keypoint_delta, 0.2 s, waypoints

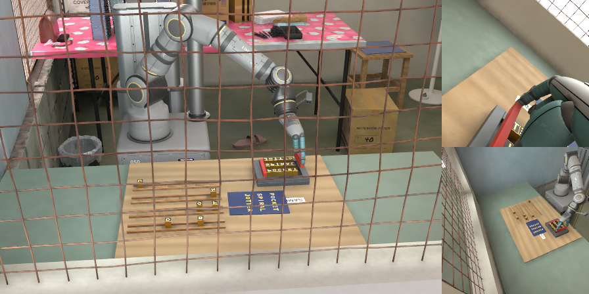R 206 669 1267, 16 98 -8, 8 -10 -99, 52, tips 12 -4 104, 13 82 105, 6 38 53. Base. Camera 743, 0 45 89, 100 1 0

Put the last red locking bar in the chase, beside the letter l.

R502506502497500482495502513t501515502i501484502m500500500
